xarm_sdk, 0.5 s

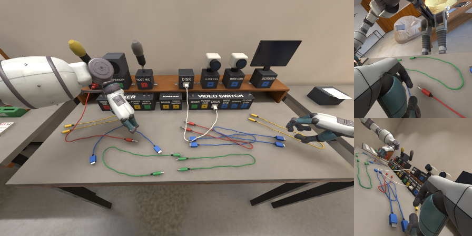R 567 -503 65, 30 40 -87, 52 69 50, 9, tips 24 37 133, 26 80 136, 9 54 93. L 598 218 63, 1 -1 -100, 69 73 0, 12, tips 24 -35 133, 26 -81 135, 9 -54 93. Base. Head 0 45. Camera 247 0 479, 71 0 -71, 0 -100 0
right.set_servo_cartesian([566.5, -502.8, 65.4, 149.9, -0.2, 143.0])
right.set_gripper_position(66)
right.move_thumb(23.9, 37.2, 133.2)
right.move_index(25.9, 79.6, 135.5)
right.move_middle(8.5, 54.0, 93.0)
left.set_servo_cartesian([598.1, 217.9, 62.8, -179.7, 0.9, 136.7])
left.set_gripper_position(86)
left.move_thumb(24.2, -35.1, 133.4)
left.move_index(26.1, -81.0, 135.3)
left.move_middle(8.6, -54.2, 92.7)
base.move(0.0, 0.0, 0.0)
head.move(0.0, 45.0)

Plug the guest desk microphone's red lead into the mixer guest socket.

right.set_servo_cartesian([566.3, -502.7, 65.2, 149.9, -0.2, 143.0])
right.set_gripper_position(67)
right.move_thumb(23.9, 37.0, 133.3)
right.move_index(25.8, 79.6, 135.5)
right.move_middle(8.5, 53.9, 93.0)
left.set_servo_cartesian([595.9, 228.0, 57.9, -180.3, 0.4, 101.2])
left.set_gripper_position(88)
left.move_thumb(24.2, -35.5, 132.9)
left.move_index(26.1, -80.9, 135.3)
left.move_middle(8.8, -54.2, 91.9)
base.move(-0.1, 0.0, 0.0)
